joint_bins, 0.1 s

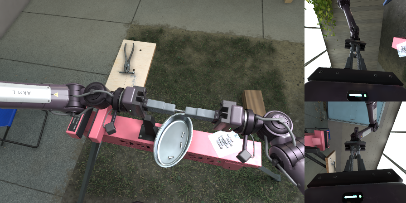R joints -55 102 41 113 17 58 168, 450 -141 370, 0 100 0, -23 0 97, 12. L joints 124 29 -147 111 50 17 -173, 450 -90 370, -1 -100 0, 15 0 -99, 12. Torso joints 718. Camera 191 -131 878, 47 16 -87, 22 -97 -6

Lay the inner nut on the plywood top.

133 129 122 128 133 127 86 0 113 145 151 131 104 136 160 1 127
